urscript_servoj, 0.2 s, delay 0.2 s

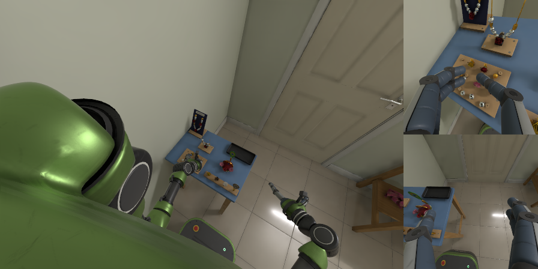R joints 16 -23 120 58 -78 44, 465 -189 275, 76 11 -64, 14 -99 0, 126, tips 0 -75 146, 12 74 147, -12 74 147. L joints 16 -20 93 35 -39 55, 444 329 94, 54 48 -69, 39 -87 -30, 19, tips 0 19 145, 12 -18 146, -12 -17 146. Torso joints 810. Base. Head 32 56. Camera 92 38 1024, 48 30 -83, 54 -84 0
servoj([0.2729, -0.3983, 2.1002, 1.0048, -1.3596, 0.7720]) # right
rq_move(0) # right
set_thumb([0.000, -0.075, 0.146]) # right
set_index([0.012, 0.074, 0.147]) # right
set_middle([-0.012, 0.074, 0.147]) # right
servoj([0.2816, -0.3451, 1.6160, 0.6165, -0.6874, 0.9554]) # left
rq_move(216) # left
set_thumb([0.000, 0.019, 0.145]) # left
set_index([0.012, -0.018, 0.146]) # left
set_middle([-0.012, -0.017, 0.146]) # left
set_torso([0.810])
set_base([0.000, 0.000, 0.0000])
set_head([0.5671, 0.9716])

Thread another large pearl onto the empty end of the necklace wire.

servoj([0.2089, -0.3896, 1.5400, 0.5784, -0.4609, 1.0726]) # left
rq_move(214) # left
set_thumb([0.000, 0.019, 0.146]) # left
set_index([0.012, -0.019, 0.146]) # left
set_middle([-0.012, -0.019, 0.146]) # left
set_base([0.000, 0.000, 0.0001])
set_head([0.5658, 0.9716])
